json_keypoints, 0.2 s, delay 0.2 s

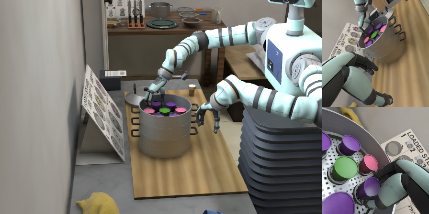R 566 -9 178, 0 0 -100, 87 50 0, 34, tips 13 15 104, 17 62 106, 3 61 105. L 412 324 252, 0 0 -100, -57 82 0, 56, tips 12 -5 104, 18 -73 106, 4 -74 105. Base. Camera 704 1670 999, -8 -89 -44, -100 9 1
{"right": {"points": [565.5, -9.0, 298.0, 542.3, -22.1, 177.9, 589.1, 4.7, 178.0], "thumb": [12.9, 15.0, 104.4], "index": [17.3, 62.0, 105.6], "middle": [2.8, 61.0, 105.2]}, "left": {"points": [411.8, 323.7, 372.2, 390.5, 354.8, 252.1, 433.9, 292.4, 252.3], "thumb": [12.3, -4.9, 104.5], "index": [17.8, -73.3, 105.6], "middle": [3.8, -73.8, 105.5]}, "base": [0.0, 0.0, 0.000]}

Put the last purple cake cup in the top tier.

{"right": {"points": [565.2, -10.0, 293.4, 548.5, -19.7, 173.3, 582.5, 0.2, 173.4], "thumb": [12.9, 28.0, 102.4], "index": [17.3, 53.0, 103.6], "middle": [3.8, 57.0, 104.2]}, "left": {"points": [411.8, 323.4, 372.3, 390.5, 354.5, 252.2, 433.9, 292.1, 252.4], "thumb": [12.3, -4.8, 104.5], "index": [17.8, -73.5, 105.6], "middle": [3.8, -74.0, 105.5]}}
